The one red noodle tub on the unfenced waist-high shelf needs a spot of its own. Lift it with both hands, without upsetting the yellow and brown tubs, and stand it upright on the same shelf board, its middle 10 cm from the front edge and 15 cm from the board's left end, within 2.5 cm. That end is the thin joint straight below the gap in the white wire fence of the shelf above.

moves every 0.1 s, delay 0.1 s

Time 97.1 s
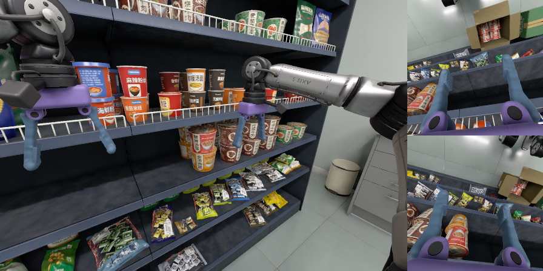C519 R537549372500600500416500446100e599514325 L440535318500600500416500446100e408494246

hold
R500502500 L500502500
R500508500e500508500 L500508500e500508500
R500516500e500517500 L500516500e501517500
R500522500e500522500 L500522501e500522500
R500525500e501522500 L500525501e498522500
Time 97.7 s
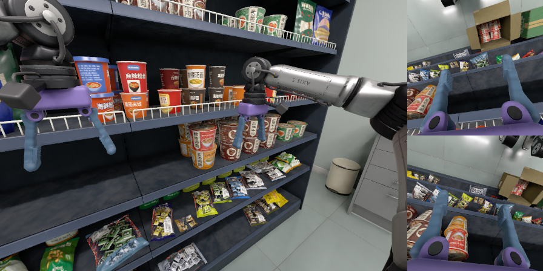C519 R537549372500600500416500446100e600513325 L440535318500600500416500446100e408493246

R500525500e501521500 L500524500e498521500
R500521500e500520500 L500521499e499520500
R500519500e500520500 L500520499e500520500
R500519500e500520500 L500520500e500520500
R500518500e500519500 L500518500e501519500
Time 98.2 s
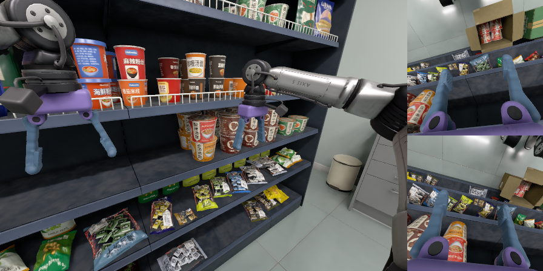C519 R537551372500600500416500446100e600514326 L440537318500600500416500446100e407494246

R500519500e500519500 L500519500e501519500
R500517500e499519500 L500517500e501519500
R500511500e498515500 L500510500e502515500
L500503500
hold
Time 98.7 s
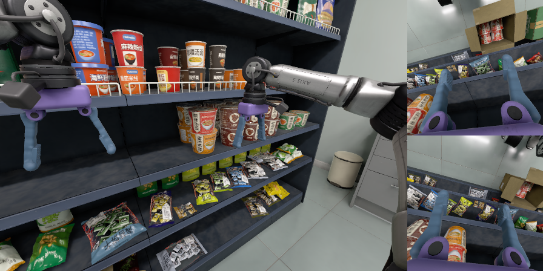C519 R537549372500600500416500446100e600514325 L440535318500600500416500446100e408494246

hold
hold
hold
hold
R501500501500501501500
R503499502500504502500
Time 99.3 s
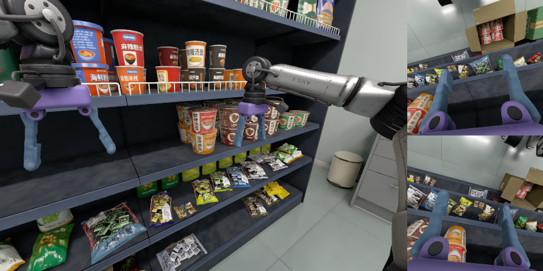C519 R537549372500600500416500446100e600515325 L440535318500600500416500446100e408495246

R505498503500507503500e505500496
R507498505501509504500e507499493
R509498507501512506500e510501492
R512497508500515508500e512502491
R514497509499517510500e514503489
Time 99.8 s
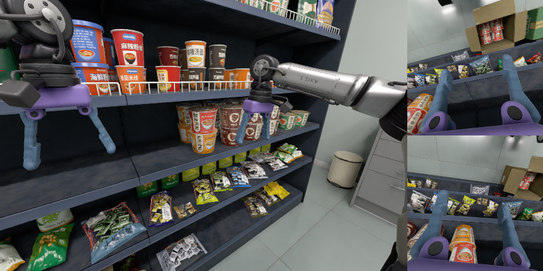C519 R541548374491600501408492462100e604515322 L440535318500600500416500446100e408494246

R515497510499519511500e516506488
R516498511499521512500e517508488
R517498513498523514500e517510487
R517499514497524516500e517512487
R517500515496525517500e517515488
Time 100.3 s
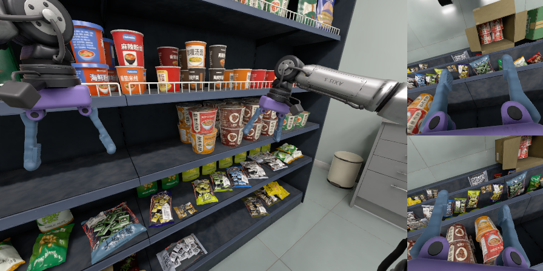C519 R550546381469595507405468502100e613520315 L440535318500600500416500446100e408494246

R516501516494526519500e516517489
R514503518493526520500e514520491
R512504519492525521500e512522493
R510504519491524522500e511523493
R507505520489524523500e508523497
